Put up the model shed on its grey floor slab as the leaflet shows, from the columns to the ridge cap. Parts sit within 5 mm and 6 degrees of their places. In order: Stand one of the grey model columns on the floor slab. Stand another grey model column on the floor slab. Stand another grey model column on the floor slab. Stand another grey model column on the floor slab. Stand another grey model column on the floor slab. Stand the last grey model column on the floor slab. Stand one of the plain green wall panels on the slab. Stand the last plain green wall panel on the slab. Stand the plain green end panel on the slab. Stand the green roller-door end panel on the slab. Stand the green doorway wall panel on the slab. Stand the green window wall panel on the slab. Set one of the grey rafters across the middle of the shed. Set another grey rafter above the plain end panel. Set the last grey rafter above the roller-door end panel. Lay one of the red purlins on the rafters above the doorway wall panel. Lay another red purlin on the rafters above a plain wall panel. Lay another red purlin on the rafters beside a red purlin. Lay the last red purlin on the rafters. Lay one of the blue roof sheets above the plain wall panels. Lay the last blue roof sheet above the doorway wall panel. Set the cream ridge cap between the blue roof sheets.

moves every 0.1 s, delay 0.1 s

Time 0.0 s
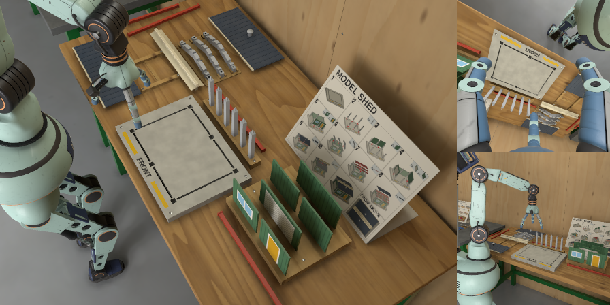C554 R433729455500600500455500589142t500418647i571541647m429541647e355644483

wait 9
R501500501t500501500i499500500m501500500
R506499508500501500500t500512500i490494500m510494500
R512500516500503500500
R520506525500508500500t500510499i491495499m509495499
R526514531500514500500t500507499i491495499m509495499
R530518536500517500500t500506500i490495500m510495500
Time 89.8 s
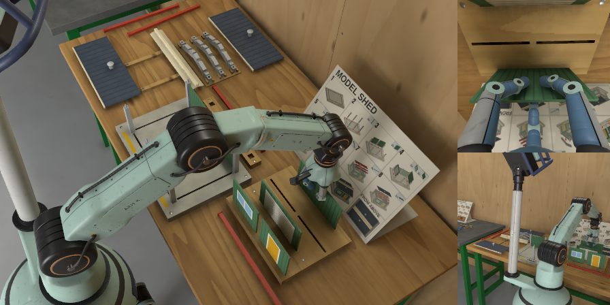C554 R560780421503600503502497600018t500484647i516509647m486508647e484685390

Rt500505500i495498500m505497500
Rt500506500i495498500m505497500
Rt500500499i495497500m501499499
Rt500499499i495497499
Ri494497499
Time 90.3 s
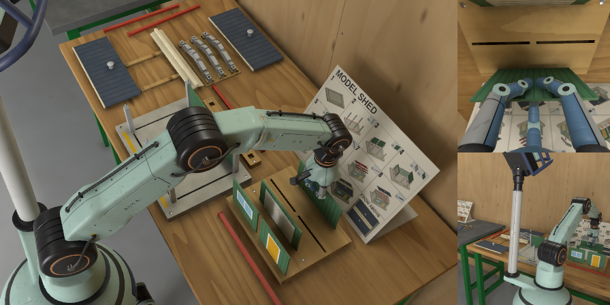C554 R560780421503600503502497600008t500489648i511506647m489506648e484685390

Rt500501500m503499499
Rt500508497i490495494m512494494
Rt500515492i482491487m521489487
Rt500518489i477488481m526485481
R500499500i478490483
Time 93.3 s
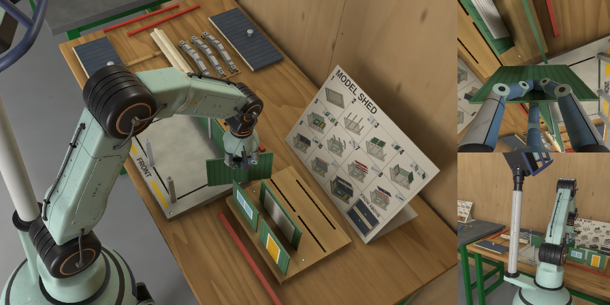C554 R505770435499600503407498536001t500492645i506502645m490506647e451657390

R474499495501483501500
R474500495501483501500
R473501495500484500500
R473503496500488500500
R474506496500493500500
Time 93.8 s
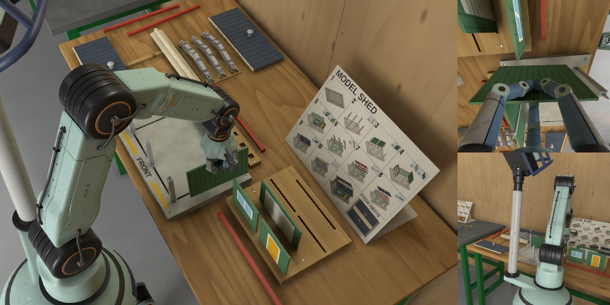C554 R490770433498600504400498506000t500493645i506502645m490506647e443652385

R483508497
R494508498
R499506500i479495487m524483481
R500502500500500501500
R500500500
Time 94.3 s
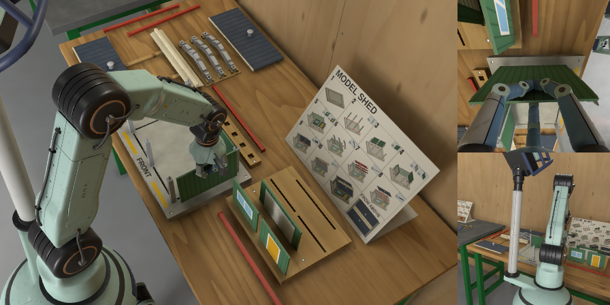C554 R484773432498600503400498502000t500493645i506502645m490506647e441651385

hold
hold
R497501505
R494501510500500501500t500517489i479496488
R494501511500500502500
R496501508
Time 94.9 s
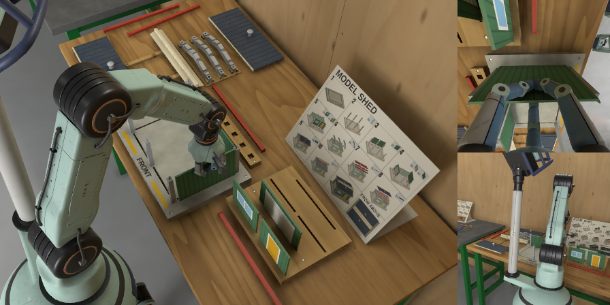C554 R483774434497600503400497502000t500493645i506502645m490506647e441652386

R498502504500500501500
R499502502
R499503501
R500504500
R500506499
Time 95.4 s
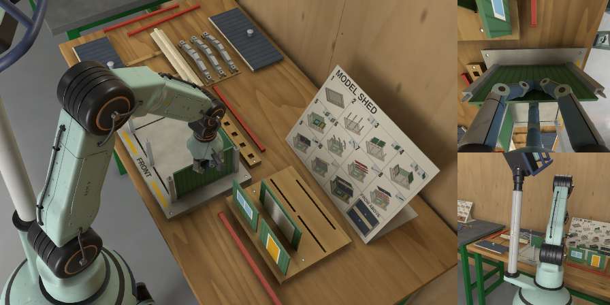C554 R482775436495600503400495502000t500493645i506502646m490506647e442653388

R500507500
R500505500t500518488i480497488
hold
hold
hold
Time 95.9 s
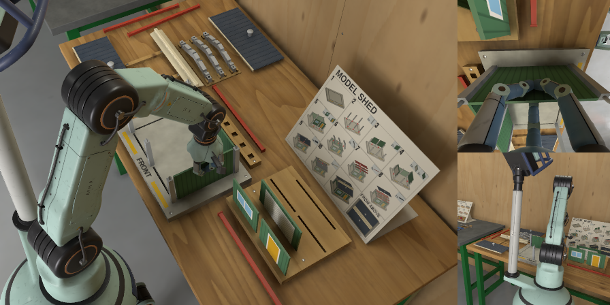C554 R482777436495600503400495502000t500493644i506502646m490506647e443653389

hold
R500504500
R500509500t500513492i485498492m519486486
R500507500t500505498i495499498m507495497
Rt500499500i501500500m499500500
Rt500497500i503501500m498501500
